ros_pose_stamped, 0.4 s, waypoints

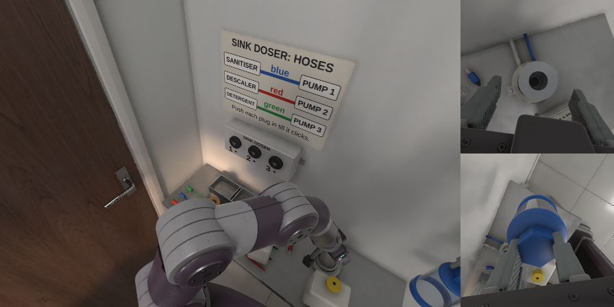R 443 -369 347, 1 -1 -100, -86 -50 0, 41. L 463 -111 175, 40 -30 -87, -60 -80 0, 92. Base. Camera 15 36 936, 62 35 -70, 49 -87 0
right_pose: {position: {x: 0.4432, y: -0.3686, z: 0.3469}, orientation: {x: 0.867, y: -0.499, z: 0.005, w: 0.001}}
right_gripper: {position: 0.0407}
left_pose: {position: {x: 0.4635, y: -0.1108, z: 0.1750}, orientation: {x: 0.916, y: -0.306, z: 0.246, w: 0.083}}
left_gripper: {position: 0.0924}
base: {forward: 0.0000, left: 0.0000, turn_left: 0.000}

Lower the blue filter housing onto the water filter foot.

right_pose: {position: {x: 0.4523, y: -0.2967, z: 0.3482}, orientation: {x: 0.905, y: -0.425, z: 0.004, w: -0.002}}
right_gripper: {position: 0.0011}
left_pose: {position: {x: 0.4234, y: -0.0674, z: 0.2115}, orientation: {x: 0.893, y: -0.348, z: 0.264, w: 0.110}}
base: {forward: 0.0000, left: 0.0001, turn_left: 0.000}
